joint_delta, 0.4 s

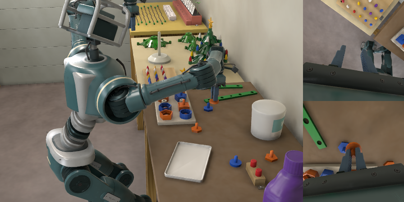R joints 109 25 -107 78 -71 85 -120, 535 -125 80, 0 0 -100, -18 -98 0, 12. L joints -9 125 27 84 124 -107 10, 379 443 283, -1 0 -100, 0 -100 0, 40. Torso joints 259. Base. Camera -409 -1443 862, 39 81 -45, 90 -44 -1

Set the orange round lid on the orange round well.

R549444523601543494650497 L500500500499500500500500
